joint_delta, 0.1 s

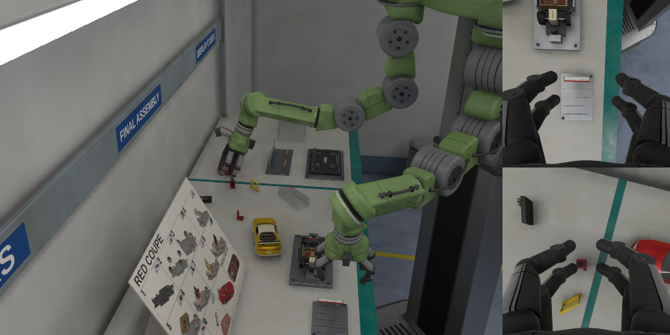R joints 29 -9 57 53 33 -94 104, 549 -426 62, 36 -10 -93, -26 -97 0, 26, tips 18 -21 146, 18 21 147, -18 21 147, -18 -21 147. L joints 19 12 53 37 122 164 63, 513 278 122, -20 -34 -92, -87 49 0, 75, tips 18 46 147, 18 -46 147, -18 -46 147, -18 46 147. Torso joints 747. Base. Camera 1076 1126 875, -33 -83 -44, -93 37 0

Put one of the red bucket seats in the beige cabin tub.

R499498496501497507497501t500500500i500500500m500500500r500500500 L500501500498500501500501t500500500i500500500m500500500r500500500
